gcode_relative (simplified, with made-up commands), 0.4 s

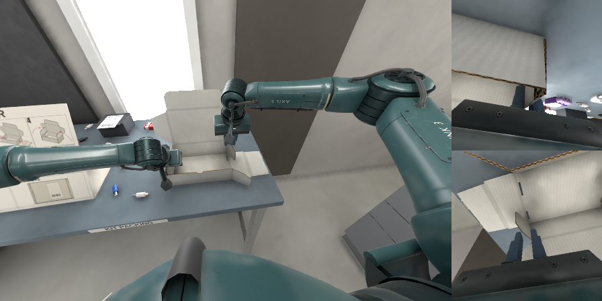R 540 -117 105, 30 -2 -95, 8 100 0, 18. L 542 108 35, 60 -4 -80, 7 100 0, 8. Base. Camera 111 -16 449, 74 -15 -66, -19 -98 0

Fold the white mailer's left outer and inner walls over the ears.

T1 G91 G1 X-82.3 Y9.8 Z-2.3 A0.7 B10.9 C0.1 S11.0
T2 G91 G1 X-0.4 Y-0.2 Z-18.6 A0.0 B0.2 C-0.4 S9.2
